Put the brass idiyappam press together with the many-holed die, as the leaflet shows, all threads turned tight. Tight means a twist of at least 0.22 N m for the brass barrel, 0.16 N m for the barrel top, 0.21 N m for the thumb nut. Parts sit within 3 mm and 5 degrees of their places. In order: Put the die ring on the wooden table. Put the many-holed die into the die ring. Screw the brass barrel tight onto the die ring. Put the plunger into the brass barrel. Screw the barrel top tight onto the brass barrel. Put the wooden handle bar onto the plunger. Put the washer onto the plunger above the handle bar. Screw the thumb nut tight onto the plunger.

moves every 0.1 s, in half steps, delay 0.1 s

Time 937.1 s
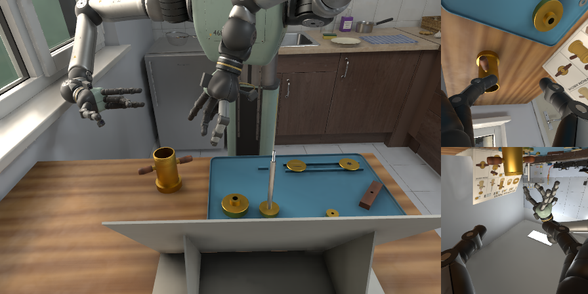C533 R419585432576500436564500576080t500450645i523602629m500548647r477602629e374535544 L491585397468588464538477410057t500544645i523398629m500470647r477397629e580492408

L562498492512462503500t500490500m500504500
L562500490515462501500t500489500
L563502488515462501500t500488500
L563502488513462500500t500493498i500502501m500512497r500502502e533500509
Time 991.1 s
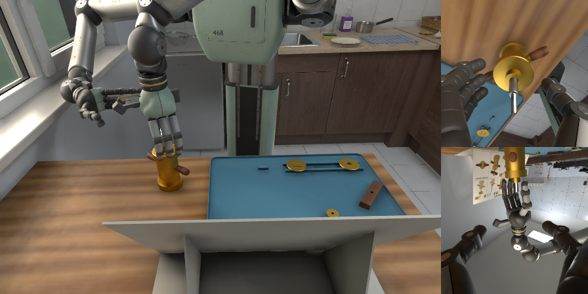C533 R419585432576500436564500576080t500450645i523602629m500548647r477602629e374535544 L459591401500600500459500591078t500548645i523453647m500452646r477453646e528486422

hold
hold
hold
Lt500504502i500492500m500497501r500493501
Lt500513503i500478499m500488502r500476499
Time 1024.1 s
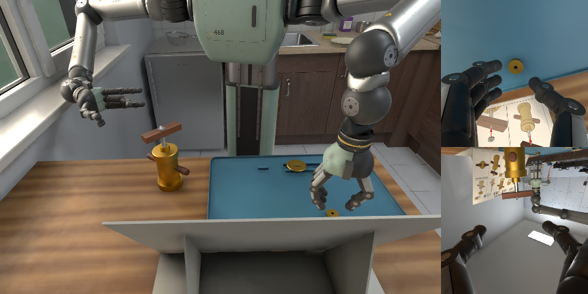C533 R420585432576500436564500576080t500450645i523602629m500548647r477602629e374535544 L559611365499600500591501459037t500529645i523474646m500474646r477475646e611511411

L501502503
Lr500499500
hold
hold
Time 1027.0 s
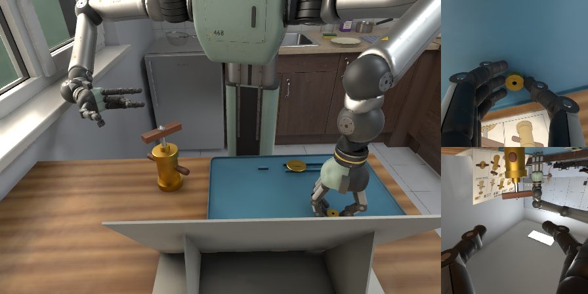C533 R419585432576500436564500576080t500450645i523602629m500548647r477602629e374535544 L560620366500600500591500459024t500522645i523482646m500480647r477483646e611517410

L500496500t500479491i500509497m500513496r500510497
L497482501500498500500m500516495r500507498
L491464505500494500500t500486495i500505499m500522493r500505499
L469446514500486500500t500491497i500502500m500519494r500502500
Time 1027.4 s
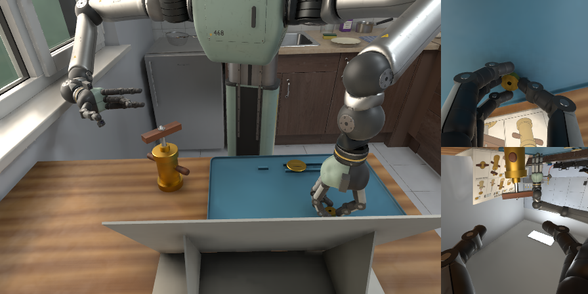C533 R419585432576500436564500576080t500450645i523602629m500548647r477602629e374535544 L559618365500600500592500460020t500513642i523491643m500475648r477493643e611516410

L447436523502478501500t500495499i500499501m500517495r500499501
L432434527503470499500t500497500i500497502m500515496r500496502
L424440530501464498500t500499500i500495502m500514496r500495502e454470485
L418444532500462500500t500501500i500495502m500512497r500495502e444456487
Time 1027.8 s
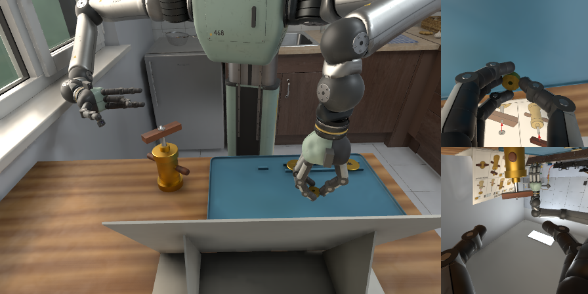C533 R419585432576500436564500576080t500450645i523602629m500548647r477602629e374535544 L547604370500600500598500478021t500515644i523491644m500476648r477492644e608512409

L416444533502460501500t500501500i500495501m500510497r500495501e439454488
L417446534503458499500i500496501m500508498r500496501e431452491
L416448533503456499500t500499500e427454494
L416450533502454501500t500496499i500499500m500509497r500500501e428454498
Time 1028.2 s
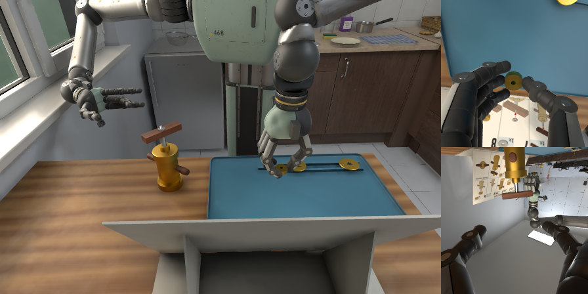C533 R419585432576500436564500576080t500450645i523602629m500548647r477602629e374535544 L527592377500600500600500510023t500520645i523486645m500479647r477487645e595501407

L415450534502452501500t500493498i500501500m500510497r500501500e426458502
L415452534500452500500e421456507
L414452532500452500500e421464508
L413452534502454501500t500494498m500508498e421466513
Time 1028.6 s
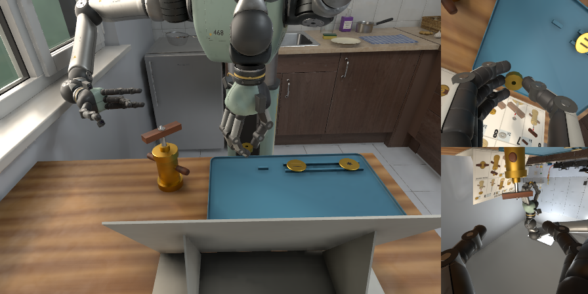C533 R419585432576500436564500576080t500450645i523602629m500548647r477602629e374535544 L508582384500600500590500544022t500519645i523486646m500480647r477487646e579491407

L413456534502456501500t500495499e418470518
L414458532500456500500t500496499m500507498e418478518
L413458534500456500500i500499500e415486519
L413460534500460500500t500497499r500499500e413480529
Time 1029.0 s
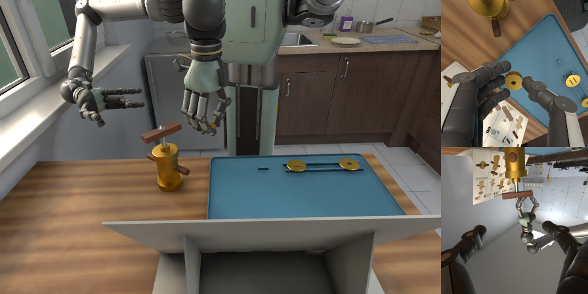C533 R419585432576500436564500576080t500450645i523602629m500548647r477602629e374535544 L488573391500600500569500572022t500520645i523486645m500479647r477487645e561485411

L410462535500462500500t500498499m500507498e410482535
L408468534500466500500m500506498e408496534
L416480533500470500500m500507498e414508532
L435498524500476500500t500495498m500508498e431514524
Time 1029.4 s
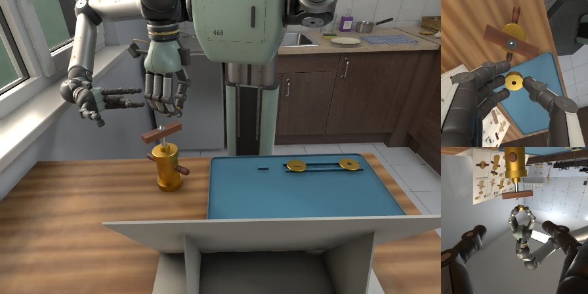C533 R419585432576500436564500576080t500450645i523602629m500548647r477602629e374535544 L467566399500600500547500588023t500520645i523485646m500480647r477487646e542481418

L462512515499486502500t500493498i500501500r500502500
L486510506499494502500t500492498i500502500m500509498
hold
Lm500509497
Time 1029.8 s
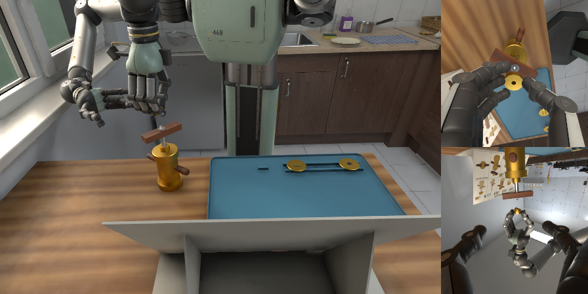C533 R419585432576500436564500576080t500450645i523602629m500548647r477602629e374535544 L459567401500600500538500593022t500519645i523486646m500479647r477488646e532484421

Lt500496499i500499500m500508497
Lt500498499r500499500
Li500498500m500507498r500498500
Lt500499500i500498501m500506499r500498501
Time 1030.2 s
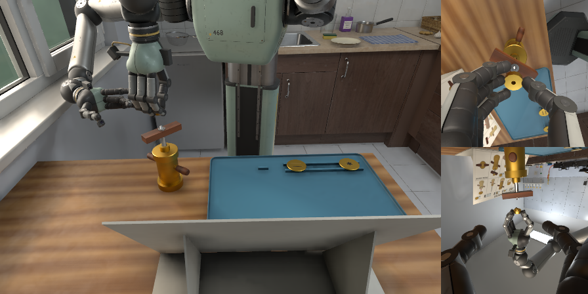C533 R419585432576500436564500576080t500450645i523602629m500548647r477602629e374535544 L459567401500600500538500592022t500520645i523486646m500480647r477488646e532484421

Lm500505499r500498501
L505498503t500496499m500507498
L505498503m500506498
Lt500496499
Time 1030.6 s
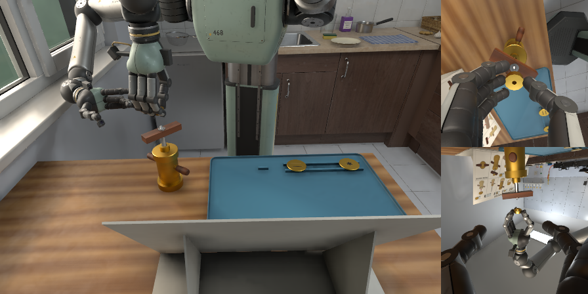C533 R419585432576500436564500576080t500450645i523602629m500548647r477602629e374535544 L459567402500600500538500592023t500521645i523484646m500480647r477486646e533484421

L504498500t500497499m500505499
Lm500504499
Lt500498499i500499500r500499500
L504506502
L503516504498500499500
L503524504t500497499
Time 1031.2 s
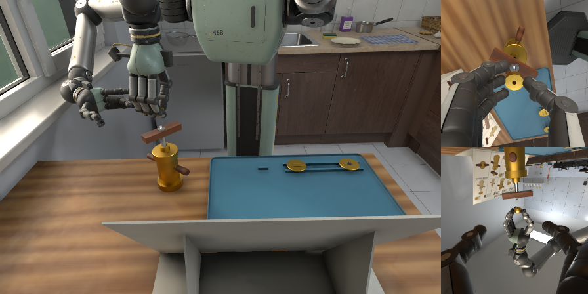C533 R419585432576500436564500576080t500450645i523602629m500548647r477602629e374535544 L460569401500600500538500592023t500521645i523484647m500480647r477485646e533484420

L502524501496500498500t500495499i500501500m500506499r500501500
L504520502t500494498i500502499m500506498r500502499
L504516502
L504510502
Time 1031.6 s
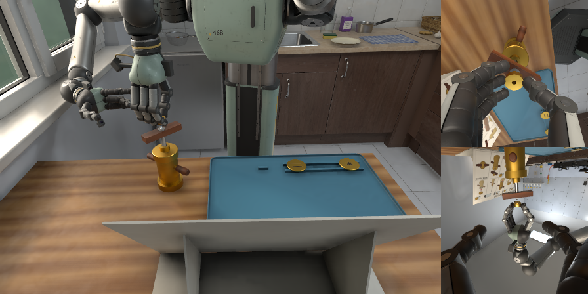C533 R419585432576500436564500576080t500450645i523602629m500548647r477602629e374535544 L459574401501600498538501592022t500520645i523485646m500480648r477486646e532487419

L504508502t500496499
L504508502m500507498
L504510502t500495499m500508498
L504506502
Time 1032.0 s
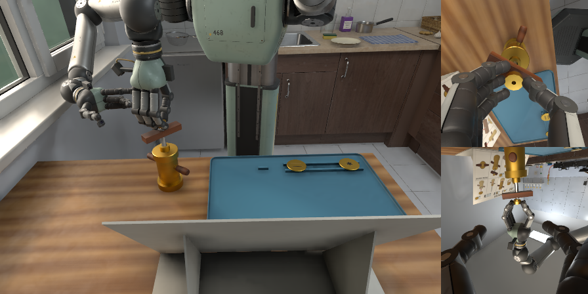C533 R419585432576500436564500576080t500450645i523602629m500548647r477602629e374535544 L460576401501600498538501592022t500520645i523485646m500480647r477487646e532488418

L504502502
Lm500506498
hold
Lt500496498
L504502502500526500500t500497499
L505502504500574500500e496482513
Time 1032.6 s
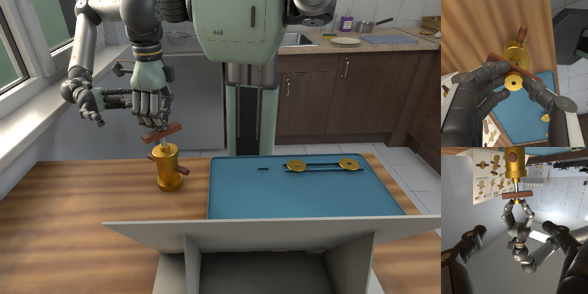C533 R419585432576500436564500576080t500450645i523602629m500548647r477602629e374535544 L459577401501600498541502591022t500520645i523485646m500480647r477487646e532489418

L505502504500606500500t500495498i500501500m500508498
L505502503499618502500t500493498i500502500r500502500
L505502503499620502500t500492498m500509498e502472519
L507502503499620502500
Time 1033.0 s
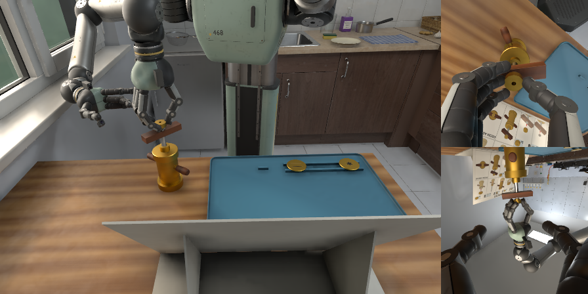C533 R419585432576500436564500576080t500450645i523602629m500548647r477602629e374535544 L460577401499600497593502536022t500520645i523486646m500480647r477488646e532484421

L505502503499620502500t500493498m500508498
L506502501499620502500t500495499i500499500m500508498r500499500e496476522
L506502501499620502500t500497499m500507498
L505502503499620502500t500498500i500498501m500506499r500498501
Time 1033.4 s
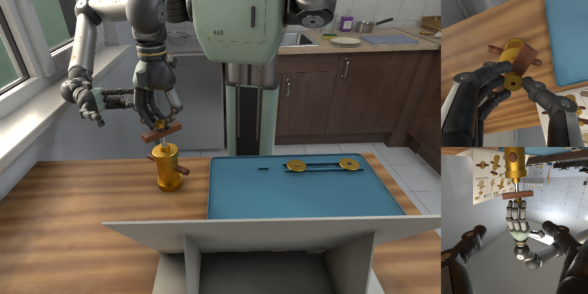C533 R419585432576500436564500576080t500450645i523602629m500548647r477602629e374535544 L460577401497600498587501451022t500519645i523487646m500479647r477488646e533478425

L504502502499620502500t500499500r500498501e485482526
L504502502499620502500
L504502502499618502500i500499500
L504502502499616502500i500499500m500505499r500499500
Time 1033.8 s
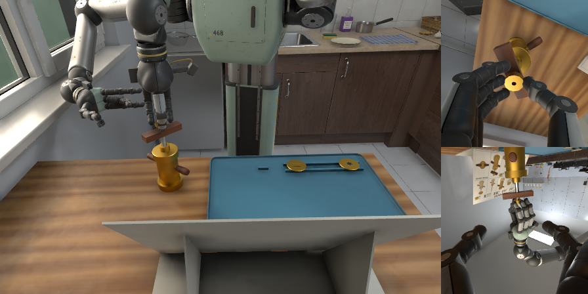C533 R419585432576500436564500576080t500450645i523602629m500548647r477602629e374535544 L460577401497600500516501401022t500521645i523485647m500480647r477487646e531473431

L504502500499616502500t500498499m500504499e484502510
L504502500499616502500i500499500r500499500e487508500
L504502502499614502500e487510498
L504502502499612502500t500495499i500501500m500505499e487510498
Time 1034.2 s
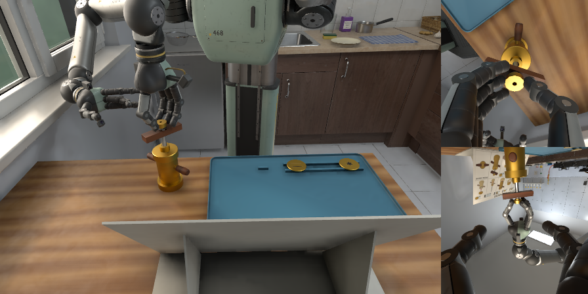C533 R419585432576500436564500576080t500450645i523602629m500548647r477602629e374535544 L460577401498600502435500424023t500521645i523484646m500481647r477486646e529472434

L501502503499612502500t500492498i500502499m500506498r500502499e488512497
L501502503499614502500t500491497i500503499m500507498r500503499e489514495
L503502504499614502500e489512495
L503502504499614502500t500493498i500501500e489512495
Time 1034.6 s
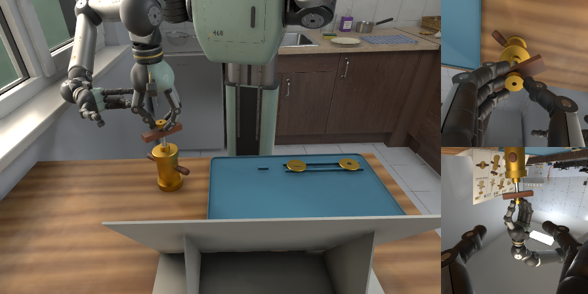C533 R419585432576500436564500576080t500450645i523602629m500548647r477602629e374535544 L459577401501600502400501499022t500520645i523486646m500480647r477487646e528473433

L503502504499612502500t500494498m500506498e490510497
L505502504499612502500m500506499r500499500e492508498
L505502504499614502500t500495499i500499500e492508498
L505502504499614502500e493504501
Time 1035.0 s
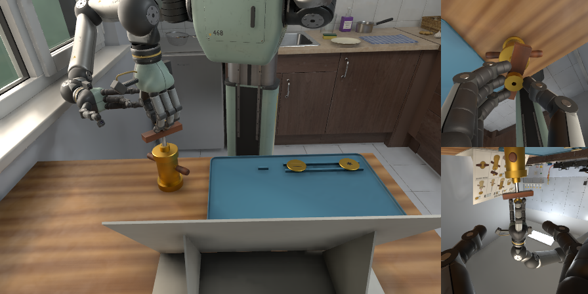C533 R419585432576500436564500576080t500450645i523602629m500548647r477602629e374535544 L459577401502600501433501574022t500520645i523486646m500480647r477488646e527474433

L505502504499612502500
L505502503500576500500t500496499
L505502503500530500500
Lt500497499m500506498
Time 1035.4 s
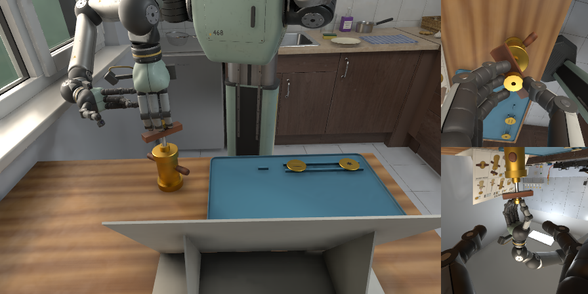C533 R419585432576500436564500576080t500450645i523602629m500548647r477602629e374535544 L459577401503600499492502600022t500520645i523486646m500479647r477487646e526472435

hold
Lt500498499m500505498
Lt500499500m500502500
Lt500499500m500500501
Lt500501500i500499500m500499500r500499500
Li500498500m500499500r500498500
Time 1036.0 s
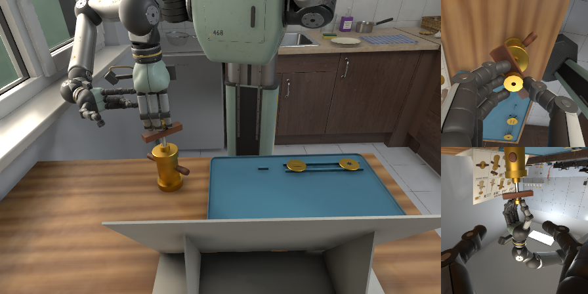C533 R419585432576500436564500576080t500450645i523602629m500548647r477602629e374535544 L459577401502600499492502600024t500520645i523486646m500479647r477487646e526472435

Lt500502500
Lt500503500i500497500m500498500r500497500
Lt500507500i500492500m500495500r500492500
Li500492501r500490501
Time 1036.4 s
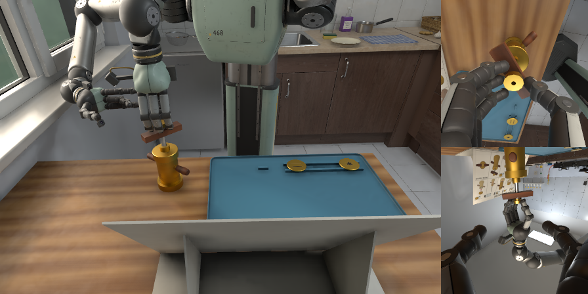C533 R419585432576500436564500576080t500450645i523602629m500548647r477602629e374535544 L460578401502600499492501600027t500522645i523483646m500477647r477485646e526472435

Lt500504500i500493501m500498500
Lm500500499
Li500498500r500497500
hold
L504494502501500503500i500499500
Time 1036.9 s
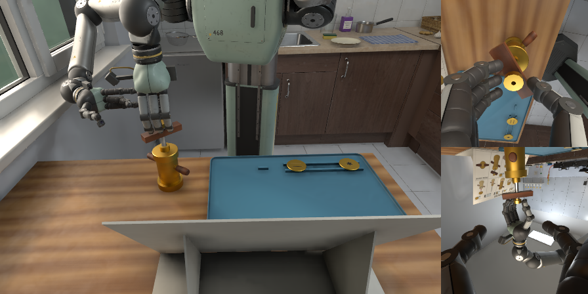C533 R419585432576500436564500576080t500450645i523602629m500548647r477602629e374535544 L460578401502600499492501600035t500527645i523475647m500474647r477475647e526472435

L505488503502498505500e517504484
L504490502502464505500e521522461
L502496501502420501500e514534456
L503498499501396498500
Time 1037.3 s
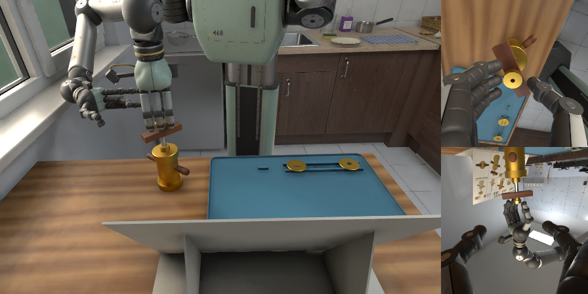C533 R419585432576500436564500576080t500450645i523602629m500548647r477602629e374535544 L460576402499600500473500596035t500527645i523475647m500474647r477475646e530474431

L502500501499392497500
L500498500499390497500
L502498501501394498500
L502498501501394498500
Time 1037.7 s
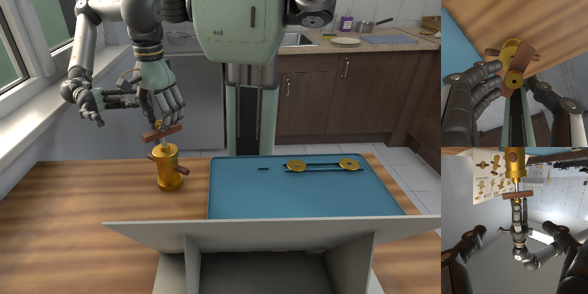C533 R419585432576500436564500576080t500450645i523602629m500548647r477602629e374535544 L459576401500600500411500545035t500527645i523475647m500474647r477475646e532480424

L503500499501392498500
L503500499501392498500
L503498499501392498500e497522488
L504498502501392498500
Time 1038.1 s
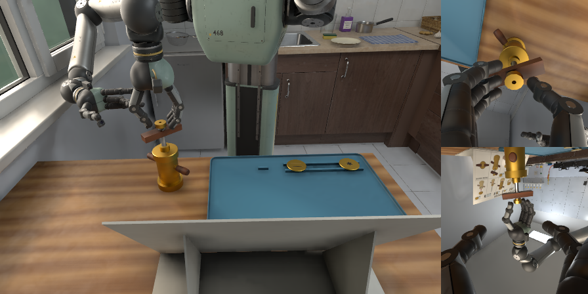C533 R419585432576500436564500576080t500450645i523602629m500548647r477602629e374535544 L459576401500600500406500466035t500527645i523475647m500474647r477475646e532486419

L504500502501390498500e495512496
L504500500501390498500e495502502
L504498500501392498500e496498505
L504498502500392500500e497502501
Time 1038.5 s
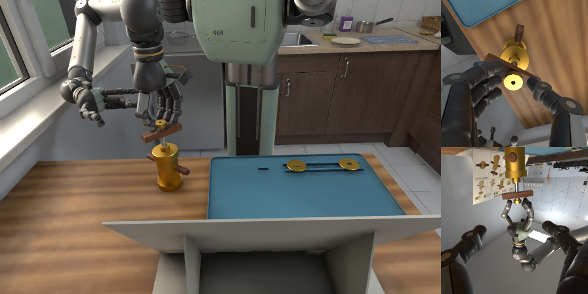C533 R419585432576500436564500576080t500450645i523602629m500548647r477602629e374535544 L460576401500600500462500408035t500527645i523475647m500474647r477475646e533488418

L504498502501392498500e496504500
L504498502501392498500e495500502
L504500502501392498500e497502501
L505500503501392498500e498506499
